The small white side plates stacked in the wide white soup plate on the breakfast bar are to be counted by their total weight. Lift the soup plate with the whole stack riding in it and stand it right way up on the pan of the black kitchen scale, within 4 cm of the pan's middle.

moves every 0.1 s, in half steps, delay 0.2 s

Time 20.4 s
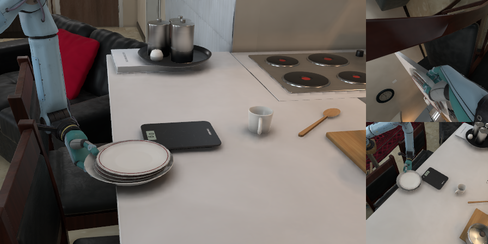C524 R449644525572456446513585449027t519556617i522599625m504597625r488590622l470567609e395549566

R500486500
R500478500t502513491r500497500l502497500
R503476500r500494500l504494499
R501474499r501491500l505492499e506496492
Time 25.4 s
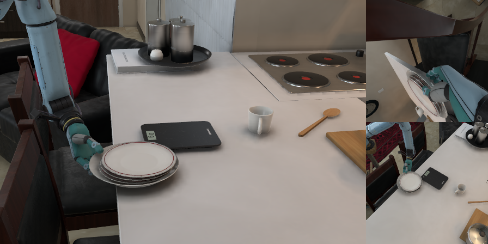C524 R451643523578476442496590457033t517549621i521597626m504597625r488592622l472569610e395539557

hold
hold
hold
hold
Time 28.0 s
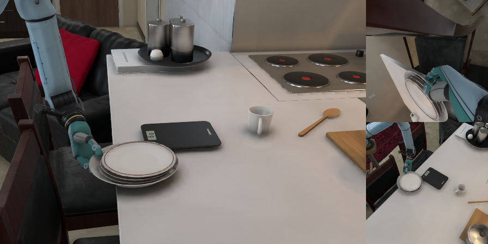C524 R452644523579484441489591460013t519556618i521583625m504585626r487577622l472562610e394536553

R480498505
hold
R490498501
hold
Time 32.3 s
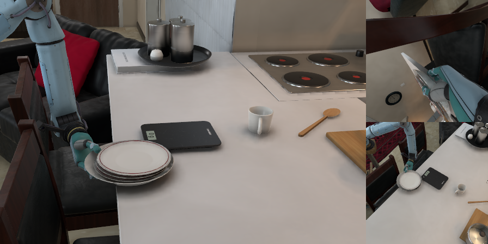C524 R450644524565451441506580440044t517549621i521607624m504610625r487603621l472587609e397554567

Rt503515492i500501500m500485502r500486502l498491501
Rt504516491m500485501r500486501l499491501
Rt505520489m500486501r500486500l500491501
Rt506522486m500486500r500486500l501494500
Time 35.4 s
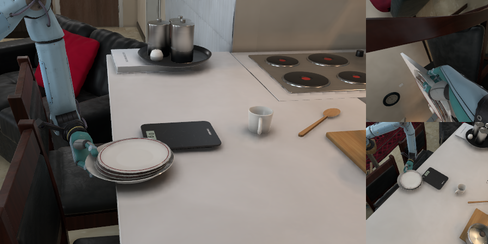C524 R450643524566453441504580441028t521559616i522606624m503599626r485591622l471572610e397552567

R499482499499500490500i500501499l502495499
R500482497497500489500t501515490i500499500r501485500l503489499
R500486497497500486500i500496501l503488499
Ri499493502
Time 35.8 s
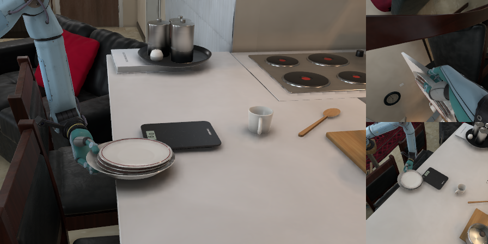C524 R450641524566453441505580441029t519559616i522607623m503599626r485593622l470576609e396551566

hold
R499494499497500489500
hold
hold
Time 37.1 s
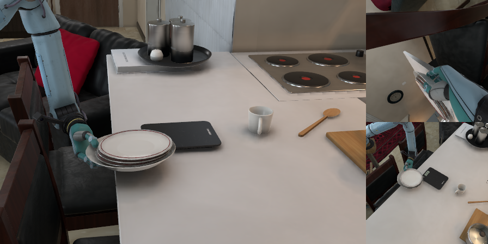C524 R450634524564450442507580440025t519559616i521600625m503599626r485592622l470574609e392546569

R499446499e484466512
R499450499e487468513
R497448497e487466513
R497444497e486462511
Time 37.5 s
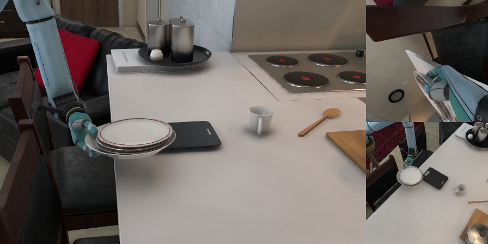C524 R450626524564450442507580440025t519559616i521600625m503599626r485592622l470574609e388539570

R499444499e487464510
R499446499e489464508
R500446497e489466508
R499448499e490468510
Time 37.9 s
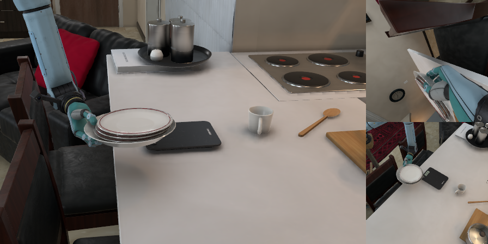C524 R450618524564450442507580440025t519559616i521600625m503599626r485592622l470574609e385532571

R499446499e490466510
R497442497e489462508
R497440497e490462507
R497442497e489462508
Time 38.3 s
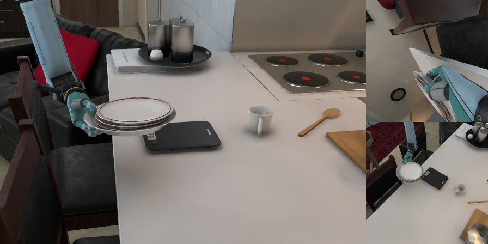C524 R450611524564450442507580440025t519559616i521600625m503599626r485592622l470574609e383525571

R499440499e489462508
R499442499e489462508
R499440499e490462507
R499440499e490462507
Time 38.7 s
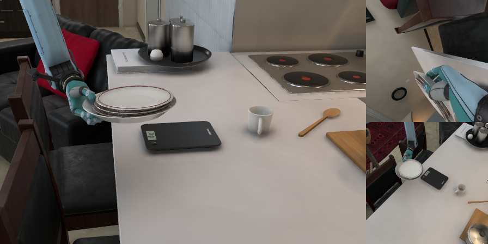C524 R450602524564450442507580440025t519559616i521600625m503599626r485592622l470574609e381517572

R499438499e487460507
R499440499e487462507
R499444499e489466508
R499442499e487466510
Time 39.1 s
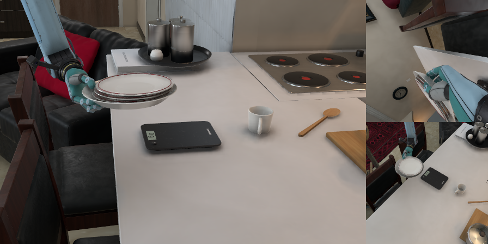C524 R450594524564450442507580440025t519559616i521600625m503599626r485592622l470574609e379512572

R499440499e486464508
R497444500e484468510
R497452500e486476511
R497464500e488488517
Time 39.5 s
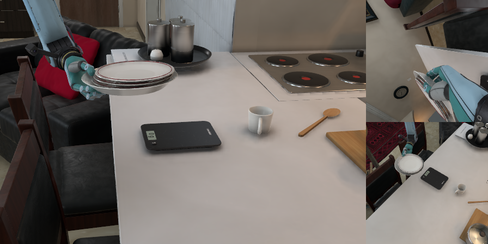C524 R450586524564450442507580440025t519559616i521600625m503599626r485592622l470574609e376504572

R499476499e491504520
Re494510517
Re498514510
Re501514507
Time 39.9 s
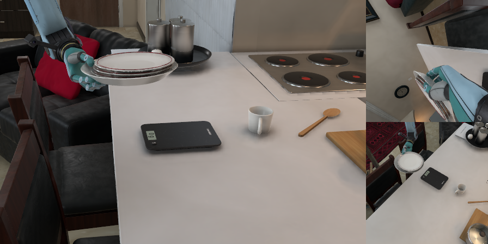C524 R450581524564450442508580440025t519559616i521600625m503599626r485592622l470574609e373500574

Re504512504
Re504512504
Re504512504
Re504512504
Re504512504
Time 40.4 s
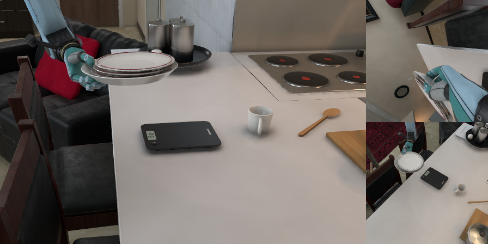C524 R450581524564450442507580440025t519559616i521600625m503599626r485592622l470574609e373500575

Re504512504
R499494499e503512506
R501496499497496491500e501514507
R506500500497490491500
R510504502497486491500
R514508503500480492500
R520512503500474492500
R524516505502468493500
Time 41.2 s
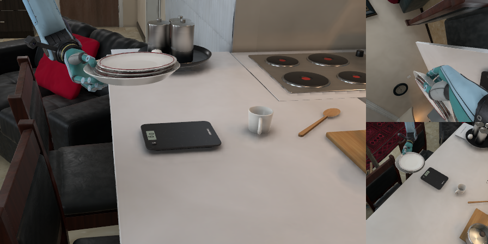C524 R452582525568450446511580441025t519559616i521600625m503599626r485592622l470574609e372501576

R530520505502464493500
R534522503502460493500
R538524502502458493500
R540526503502456493500
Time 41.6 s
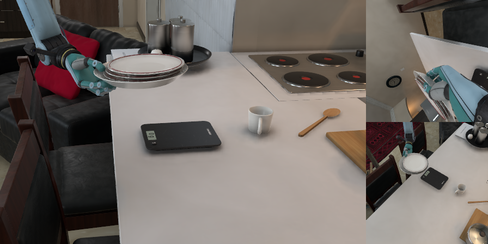C524 R456585526575450456520580444025t519559616i521600625m503599626r485592622l470574609e371504577

R541526502502456493500
R544528502502456493500
R544528499500456494500
R545530498500456494500
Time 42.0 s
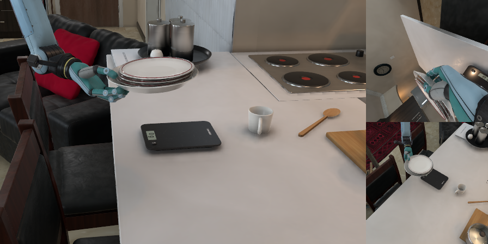C524 R464591528584451477534581452025t519559616i521600625m503599626r485592622l470574609e370512581

R547530499500454494500
R548530498502454493500
R550530499503454494500
R552530499503454494500
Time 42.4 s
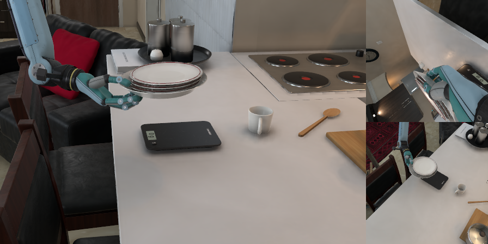C524 R472596529587451498544581461025t519559616i521600625m503599626r485592622l470574609e375521581

R554532501501456496500
R555532502500456494500e577556462
R555534502501456496500e580558456
R557534504503454494500e579566452
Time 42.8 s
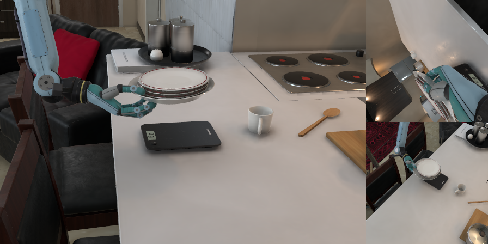C524 R479602530586452517551581470025t519559616i521600625m503599626r485592622l470574609e382528579

R558538505503454494500e571576453
R559540507501454496500e564586452
R559542504501456496500e529630475
R559542507500456497500e494676491
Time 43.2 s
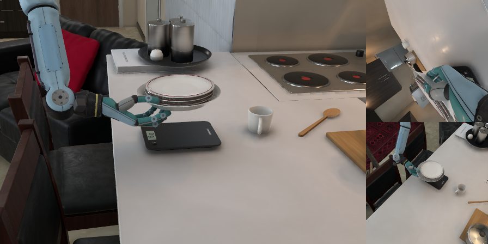C524 R488608532580453538556581482025t519559616i521600625m503599626r485592622l470574609e392537573

R558544511500456497500e476704490
R555542516500456497500e481690471
R549538516501460499500e495662452
R539536515501468499500e505622448
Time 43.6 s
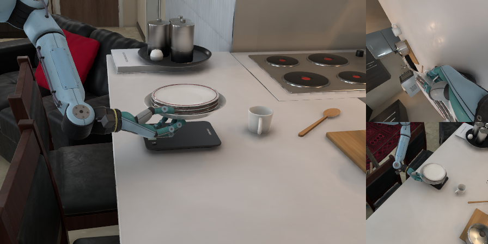C524 R498617534568456559558581494025t519559616i521600625m503599626r485592622l470574609e393566570

R531534512499476499500e508592451
R520534512496484499500e505568462
R513532510494492500500e498556472
R504532507494496500500e493544482
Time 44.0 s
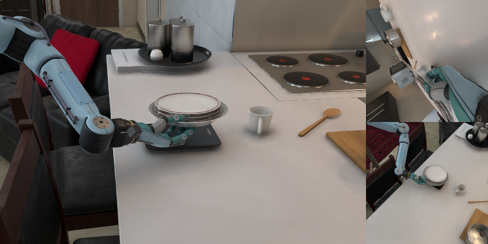C524 R504624536558460571557582500025t519559616i521600625m503599626r485592622l470574609e392583563

R501528507494500500500e492538486
R499524504497500500500e492534486
R497520503503500500500e493532484
R499518501508500503500
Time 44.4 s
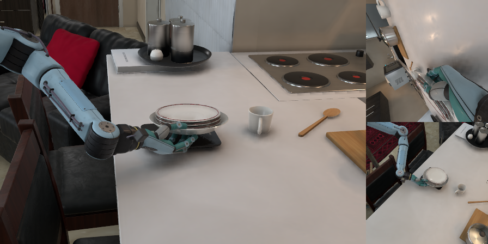C524 R504629537557465574557582496025t519559616i521600625m503599626r485592622l470574609e390589562

R497516500e512506486
R499508501513500502500e516496488
Re516494490
R497496500
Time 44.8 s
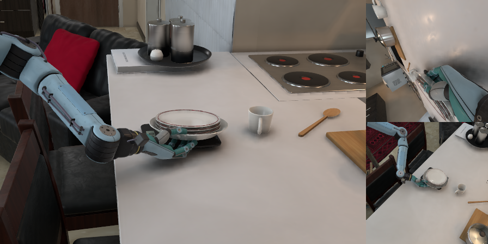C524 R504633538558466574555584495025t519559616i521600625m503599626r485592622l470574609e389592561

hold
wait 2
R497498500508500500500
R499500501
hold
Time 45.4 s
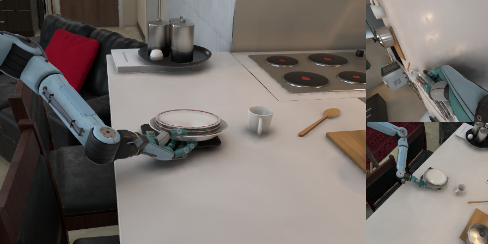C524 R504633538558465574555584497025t519559616i521600625m503599626r485592622l470574609e389592561

hold
hold
hold
Rt492476510i500499501m500502500r500502500l500502500
Rt493474509m500503500r500504500l500504500
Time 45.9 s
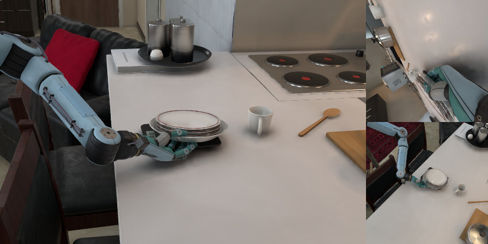C524 R505634538558466574554584497025t519559616i521600625m503599626r485592622l470574609e390592561

Rt494473507i500501500m500505500r500505500
R496504499497500500500t497479502i500503499l500502500
Rt497480500i500505498m500498500r500497500l501498500
Rt497483500i501506498m501493501r500493500l501495500
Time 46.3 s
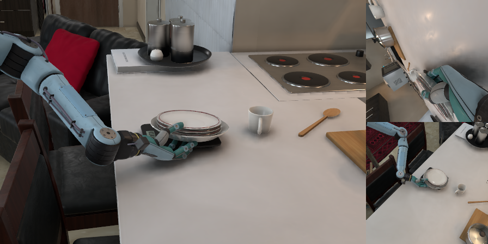C524 R505633538558464573554584499052t513535625i521601626m503604626r484597622l469579609e390592561

Rt498490500i501506498m501489501r501490500l501492500
Ri500502499m501487500r501488500l501490500
Rm501489500r501490500l501492500
R497498500i500498501m501493500r501495501l500497500
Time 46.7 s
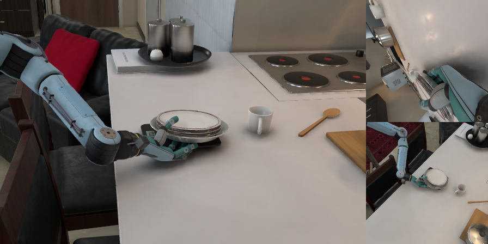C524 R505634538558466574554584497074t509514625i521605624m503600626r484593622l470576609e390592561

Rm501500500r500502501l499503500
Rt500500499m500506499r500506501l499509500
Rm499511499r500510500l500511499
Rm498512499r500511499l501512499
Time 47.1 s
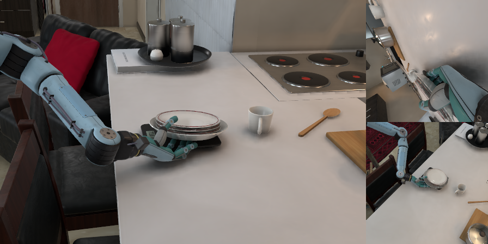C524 R505634537558466574554584497071t509513625i521603625m504595626r485589623l469572609e390592561

Rm498507500r500507498l501508499
Rm498499501r501500498l500499500
Ri499499500m499492501r500498499l499492501
Rm500493501
